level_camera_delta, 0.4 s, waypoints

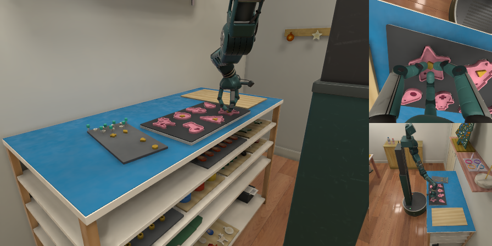R 208 295 1011, 0 100 0, -83 0 -56, 15, tips 0 -16 153, 14 8 152, -14 8 153. Base. Camera 1115, 0 34 94, 100 1 0

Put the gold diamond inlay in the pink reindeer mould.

R500490500500500500511t500495500i505503500m496503500 B500500500
